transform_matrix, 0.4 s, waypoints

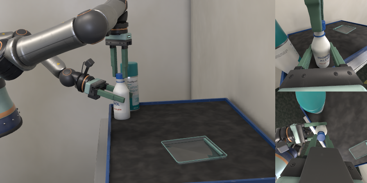R 395 -348 158, 0 1 -100, 18 -98 -1, 29. L 401 -360 77, 31 -92 -25, -95 -32 0, 53. Camera -534 -1272 429, 72 65 -25, 67 -75 -4
right matrix: 0.983 0.182 0.002 0.395 0.182 -0.983 0.013 -0.348 0.005 -0.013 -1.000 0.158; gripper: 0.029
left matrix: 0.080 -0.946 0.313 0.401 -0.241 -0.323 -0.915 -0.360 0.967 -0.002 -0.254 0.077; gripper: 0.053

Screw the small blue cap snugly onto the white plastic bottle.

right matrix: 0.989 0.147 0.002 0.395 0.147 -0.989 0.012 -0.348 0.004 -0.012 -1.000 0.152; gripper: 0.024
left matrix: 0.080 -0.946 0.314 0.401 -0.240 -0.324 -0.915 -0.360 0.967 -0.002 -0.253 0.077; gripper: 0.048
